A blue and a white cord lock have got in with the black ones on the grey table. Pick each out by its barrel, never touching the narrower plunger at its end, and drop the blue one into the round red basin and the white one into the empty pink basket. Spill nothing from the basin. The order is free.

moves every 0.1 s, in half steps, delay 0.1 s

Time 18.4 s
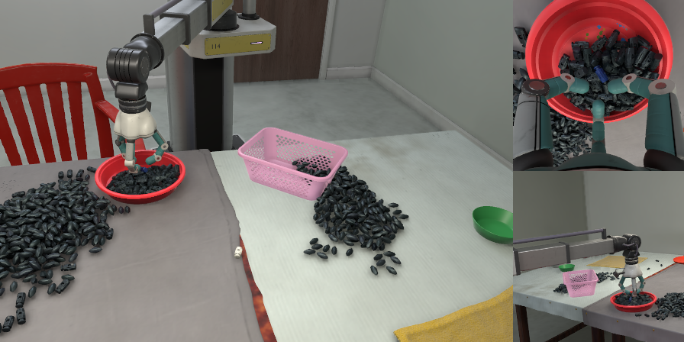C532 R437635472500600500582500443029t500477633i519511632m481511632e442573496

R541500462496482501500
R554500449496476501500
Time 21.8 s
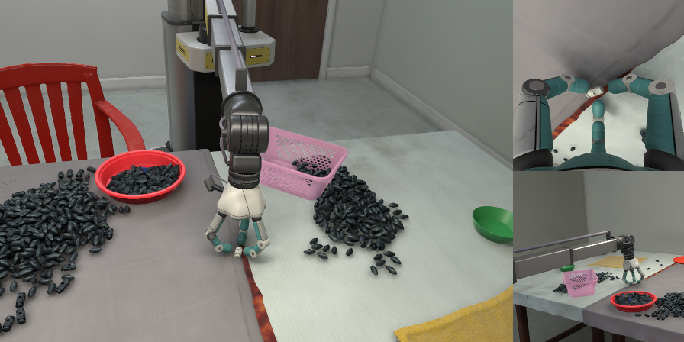C532 R498648414497599484594509532028t500477633i519511631m481511632e498586449

Ri502501503
Ri503502504
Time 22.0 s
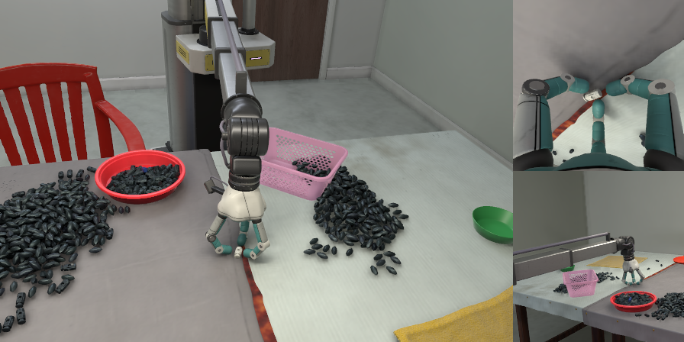C532 R498648415497599484594509532027t500477633i517510629m481511632e498588449

Ri504502505
Ri504502505
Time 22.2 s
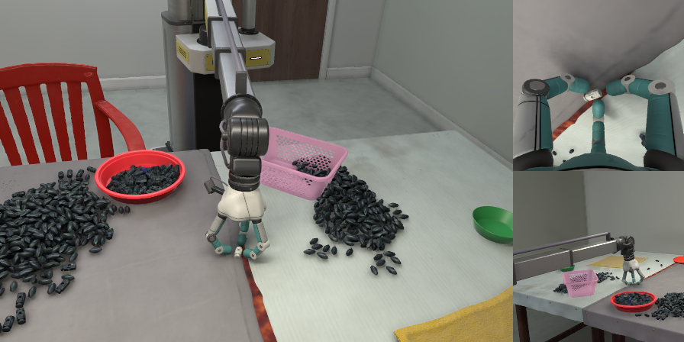C532 R498648415497599484594508532027t500477633i517510629m481511632e498588449

Ri505503506
Ri505503506
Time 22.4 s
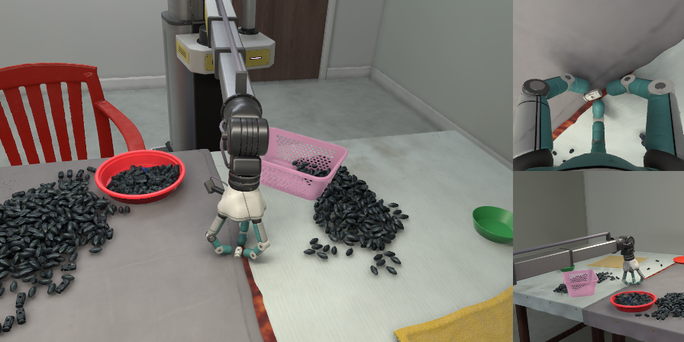C532 R498648415497599484594508532027t500477633i517510630m481511632e498588449

Ri506503507
Ri506504507
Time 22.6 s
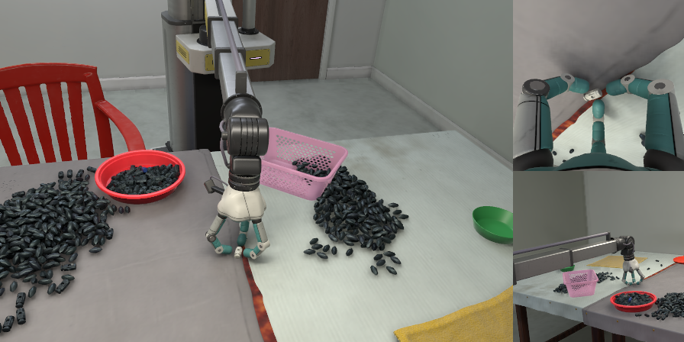C532 R498648415497599484594508532027t500477633i517510630m481511632e498588449

Ri507504507
Ri508504508
